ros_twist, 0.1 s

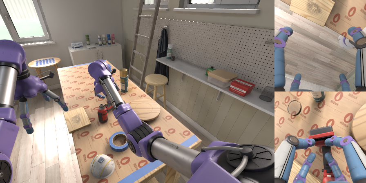R 796 -369 1042, 35 -28 -90, -85 31 -43, 47, tips 0 -33 179, 32 -1 178, 0 34 179, -33 0 179. L 737 6 1139, 0 0 -100, -42 -91 0, 195, tips 0 110 179, 110 0 179, 0 -110 179, -110 0 179. Camera 89 -55 1551, 66 -52 -54, -62 -78 0

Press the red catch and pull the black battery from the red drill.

right_twist: {linear: {x: 0.004, y: -0.010, z: -0.018}, angular: {x: 0.06, y: -0.09, z: -0.12}}
right_gripper: {position: 0.048}
right_thumb: {thumb_x: 0.000, thumb_y: 0.000, thumb_z: 0.000}
right_index: {index_x: 0.000, index_y: 0.000, index_z: 0.000}
right_middle: {middle_x: 0.000, middle_y: 0.000, middle_z: 0.000}
right_ring: {ring_x: 0.000, ring_y: 0.000, ring_z: 0.000}
left_twist: {linear: {x: 0.000, y: 0.000, z: 0.000}, angular: {x: 0.00, y: 0.00, z: 0.00}}
left_gripper: {position: 0.195}
left_thumb: {thumb_x: 0.000, thumb_y: 0.000, thumb_z: 0.000}
left_index: {index_x: 0.000, index_y: 0.000, index_z: 0.000}
left_middle: {middle_x: 0.000, middle_y: 0.000, middle_z: 0.000}
left_ring: {ring_x: 0.000, ring_y: 0.000, ring_z: 0.000}
